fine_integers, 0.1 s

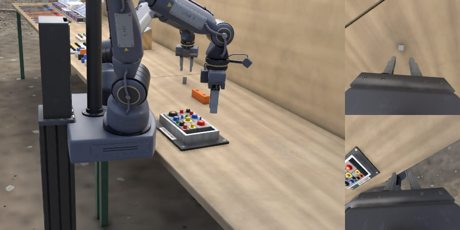R 290 -321 1083, 0 0 -100, -30 -95 0, 33. L 509 630 940, 5 12 -99, 92 -40 0, 37. Base. Camera -195 -1515 1534, 27 90 -35, 96 -27 5
29006,-32105,108280,-31040,4748,-30,3320,50929,62978,94020,-25666,-16811,-1633,3689,0,0,0

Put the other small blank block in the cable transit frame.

29006,-32110,108278,-31038,4747,-23,3320,51542,65304,92628,-25488,-16946,-1746,3689,4,1,0
